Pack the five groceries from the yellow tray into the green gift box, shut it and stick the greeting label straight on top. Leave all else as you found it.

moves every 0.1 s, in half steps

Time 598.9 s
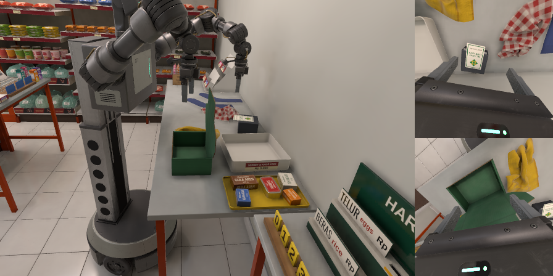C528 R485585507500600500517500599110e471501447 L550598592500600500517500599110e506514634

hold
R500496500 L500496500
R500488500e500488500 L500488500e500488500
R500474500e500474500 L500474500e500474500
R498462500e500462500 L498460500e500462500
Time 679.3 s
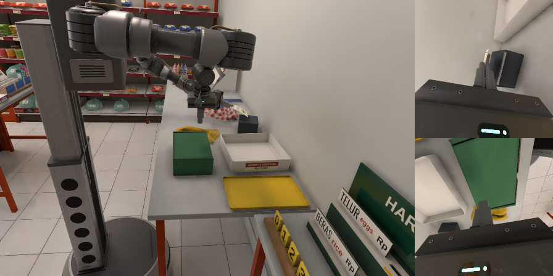C528 R499609496498598517401500489000e522524430 L544622584584515448484599502000e429577613

hold
L481498470500498498500
L462494439500496498500
L442490411500492500500
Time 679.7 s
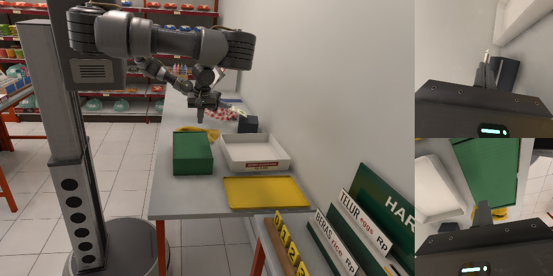C528 R499609496498598517401500489000e522524430 L540621577585514450485599502000e424579613

L432486399500490500500
L427486392500488500500e434530493
L428488390500488500500e444532484
L430486390498486500500e450538471
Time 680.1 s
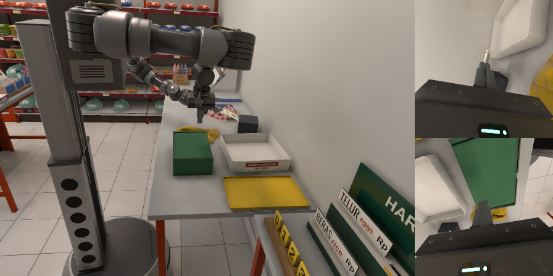C528 R499609496498598517401500489000e522524430 L525619555589515458484599501000e411585612

L430486390498486500500
L430486390500488498500
L430484390500492498500
L430482390500494500500
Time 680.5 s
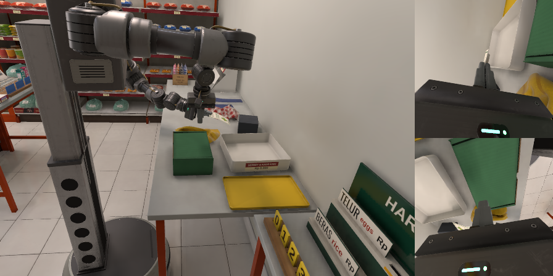C528 R499609496498598517401500489000e522524430 L511616533592515465484599500000e402594602

L429482392500496500500
L427486392500496500500e455546417
L425492392500496498500e451542406
L423504391500494500500e443538397
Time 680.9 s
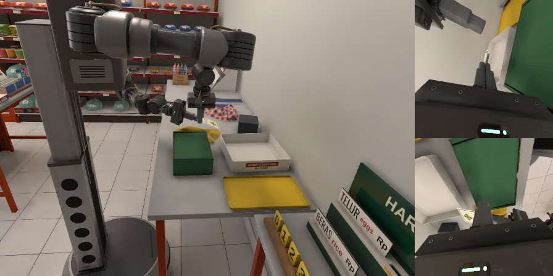C528 R499609496498598517401500489000e522524430 L497613512593515467484599499000e393604585

L424516400498494500500
L428532411500494500500
L439544431500494498500
L457558456
